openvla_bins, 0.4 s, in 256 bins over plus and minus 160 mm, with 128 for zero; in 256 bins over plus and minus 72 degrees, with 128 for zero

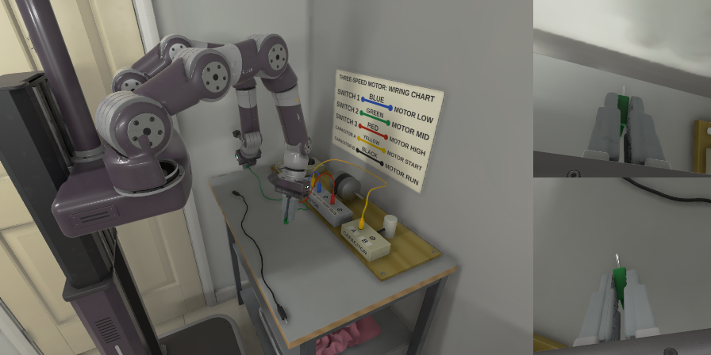R 67 119 883, -11 96 27, -81 -24 54, 11. L -88 -58 1234, -15 36 92, 89 -35 29, 11. Base. Camera 610, -6 -87 -49

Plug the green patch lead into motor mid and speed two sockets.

116 74 156 155 137 109 1 136 103 107 107 118 92 0 128 128 128
